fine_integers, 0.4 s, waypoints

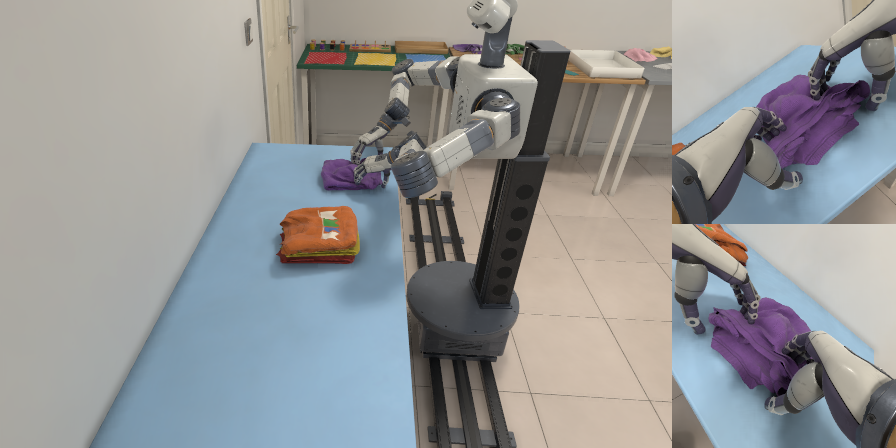R 406 -109 24, 8 23 -97, 92 36 16, 75, tips 15 2 124, 21 92 125, 4 92 125, -13 90 122, -28 91 109. L 402 26 23, 11 -24 -96, -94 29 -18, 71, tips 15 -4 124, 21 -90 126, 4 -90 126, -13 -88 122, -27 -90 109. Base. Camera 552 1505 816, -2 -84 -55, -100 1 1
40561,-10852,2416,-17085,-25336,-3720,7479,1491,223,12439,2103,9179,12526,357,9225,12522,-1268,9031,12181,-2756,9112,10856,40194,2628,2320,18023,-24753,4015,7081,1477,-450,12437,2100,-9016,12566,400,-9047,12559,-1273,-8847,12184,-2735,-8972,10863,0,0,0

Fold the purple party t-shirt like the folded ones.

40167,-10654,2343,-17109,-25386,-3948,6574,1494,1028,12427,2108,8814,12535,359,8865,12523,-1268,8559,12181,-2756,8795,10922,39830,2442,2296,18053,-24860,4185,6240,1483,-1114,12440,2099,-8743,12565,401,-8828,12550,-1273,-8440,12183,-2744,-8609,10889,1,-1,-3
